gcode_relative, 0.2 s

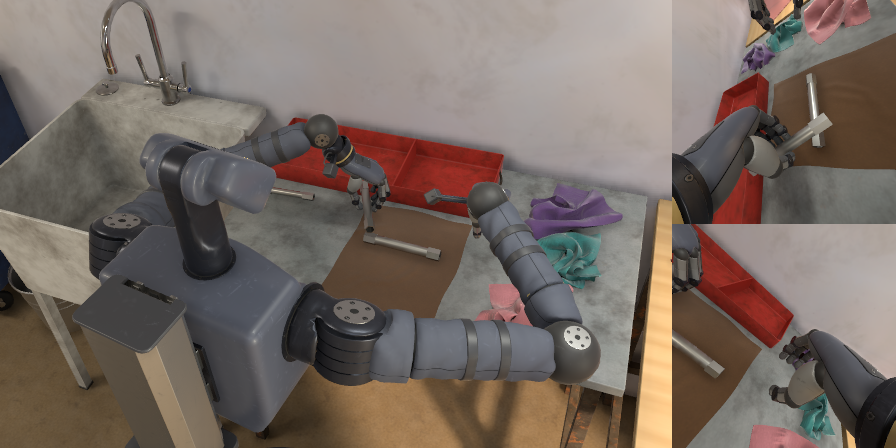R 579 -250 132, 16 5 -99, 95 25 17, 45, tips 15 17 124, 21 77 126, 4 77 125, -13 77 121, -28 79 110. L 577 14 79, -4 6 -100, -50 86 7, 17, tips 15 -32 123, 21 -64 125, 4 -64 125, -13 -64 122, -27 -63 110. Base. Camera -472 -558 1141, 62 39 -68, 48 -87 -6

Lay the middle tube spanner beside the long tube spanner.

T1 G91 G1 X0.0 Y0.0 Z0.0 A0.0 B0.0 C0.0 S45.0
T2 G91 G1 X3.1 Y-11.9 Z2.0 A1.3 B0.9 C6.3 S2.3
